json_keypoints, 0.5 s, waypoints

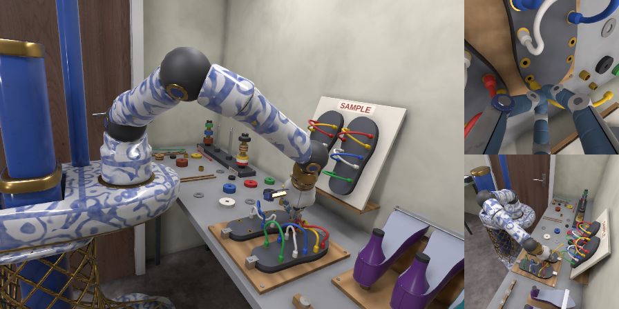R 482 -280 77, 33 41 -85, 60 61 52, 0, tips 0 -1 143, 7 3 148, -7 3 148. Base. Camera -50 -770 451, 50 82 -29, 86 -50 9
{"arm": {"points": [442.4, -328.7, 179.5, 475.8, -285.8, 72.0, 487.8, -273.6, 82.5], "thumb": [0.0, -1.1, 143.4], "index": [7.1, 3.2, 147.9], "middle": [-7.1, 3.1, 147.7]}, "base": [0.0, 0.0, 0.000]}

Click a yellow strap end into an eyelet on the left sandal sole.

{"arm": {"points": [444.4, -326.5, 168.1, 459.7, -303.0, 45.3, 505.9, -255.7, 84.0], "thumb": [0.0, 27.4, 119.7], "index": [-35.4, -20.2, 98.9], "middle": [35.3, -20.2, 98.8]}, "base": [0.0, 0.1, 0.000]}
